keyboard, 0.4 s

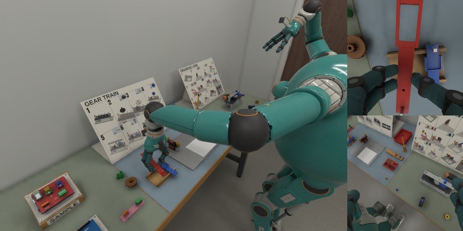R 524 183 996, -63 78 -4, 6 9 99, 126, tips 0 -75 146, 12 74 147, -12 74 147. L -78 522 500, -5 100 -5, 78 7 63, 15, tips 0 15 145, 12 -16 147, -12 -17 146. Base. Camera 589, -1 51 86, 100 2 0

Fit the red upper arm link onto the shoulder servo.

L> d27 r35 w55 e28 l1 x14 index 0 1 0
